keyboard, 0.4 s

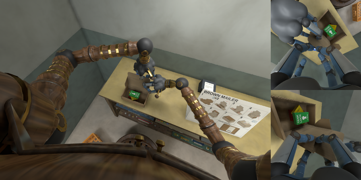R 76 735 472, -77 53 35, -8 -63 77, 17, tips 0 -22 175, 11 0 173, 0 15 174, -15 0 175. L 63 635 479, 6 99 14, -37 16 -91, 62, tips 0 12 179, 21 -2 179, 0 -70 179, -25 0 178. Base. Camera 916, 0 87 49, 100 0 0

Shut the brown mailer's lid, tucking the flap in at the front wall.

R> x17 thumb 0 3 -1 index -8 0 -5 middle 0 -5 -3 ring 6 0 -3 L> index 6 9 -1 ring 7 0 -1
